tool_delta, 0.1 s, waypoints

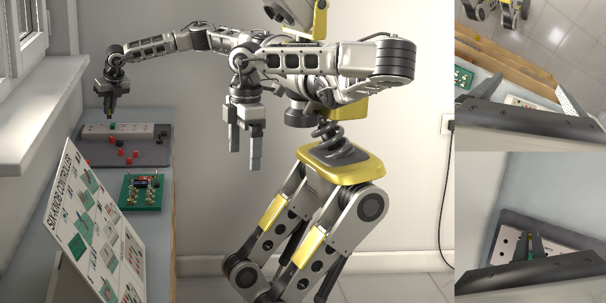R -395 636 2240, -20 94 28, 82 1 57, 9. L 41 487 1374, 0 100 0, 34 0 -94, 110. Base. Camera 710, 0 33 94, 100 -1 0

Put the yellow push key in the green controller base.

R412476438511499468492 L499500500 B500500500
